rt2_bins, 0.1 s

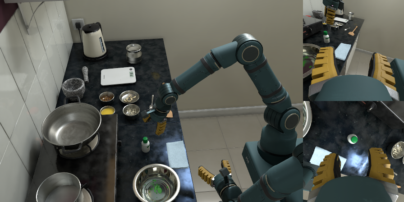R 609 -226 171, 32 -2 -95, 60 -77 22, 57. L 401 18 185, 21 -96 -17, -98 -22 0, 67. Camera 660 602 1073, -4 -74 -67, -100 7 -2

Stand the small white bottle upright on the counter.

0 125 128 131 128 122 128 94 128 128 128 128 128 128 62
